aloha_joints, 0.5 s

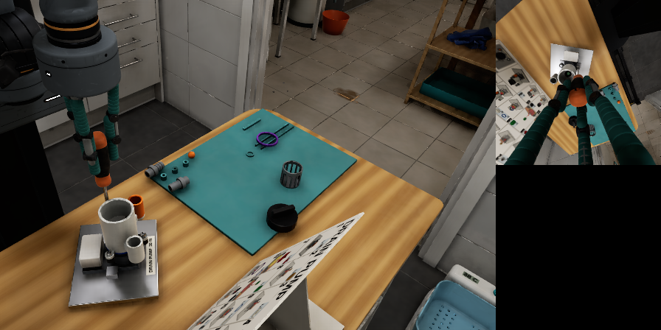R joints -12 4 -11 138 -17 64 -114, 395 55 237, -2 0 -100, -97 -24 2, 31. Torso joints 777. Base. Camera 880 -180 672, -47 60 -65, 74 67 8
[-0.205, 0.078, -0.189, 2.401, -0.299, 1.110, -1.986, 0.24, 0.777, 0.000, 0.000, 0.000]

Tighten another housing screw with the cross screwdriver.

[-0.339, 0.366, -0.172, 2.397, -0.270, 1.088, -1.093, 0.14, 0.777, 0.000, 0.000, 0.000]
